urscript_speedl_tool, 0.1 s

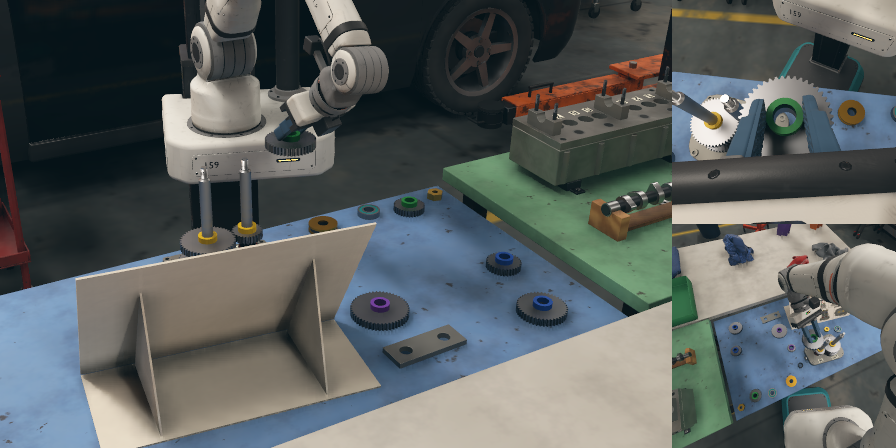R -67 624 1464, -49 67 55, 75 0 67, 32. Base. Camera 902, 1 48 88, 100 -2 0

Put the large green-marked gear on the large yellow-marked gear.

speedl(in_tool([0.114, -0.231, 0.008, 0.07, -0.03, -0.06]), a=5)
rq_move(216)
set_base([0.000, 0.000, 0.00])
